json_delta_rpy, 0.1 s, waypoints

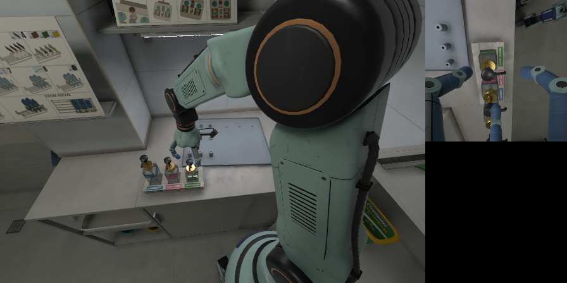R 407 129 1057, -6 3 -100, -66 75 6, 79, tips 0 -48 147, 42 24 146, -41 24 146. Base. Camera 42 182 1562, 61 -24 -76, -37 -93 0

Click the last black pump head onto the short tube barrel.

{"arm": {"position": {"x": -31.3, "y": -4.9, "z": 36.0}, "rotation": {"roll": -1.9, "pitch": -2.0, "yaw": -33.6}, "thumb": {"thumb_x": 0.0, "thumb_y": -0.2, "thumb_z": 0.0}, "index": {"index_x": 0.4, "index_y": 0.1, "index_z": 0.0}, "middle": {"middle_x": -0.1, "middle_y": 0.0, "middle_z": -0.1}}, "base": {"forward": -0.1, "left": 0.2, "turn_left": 0.0}}
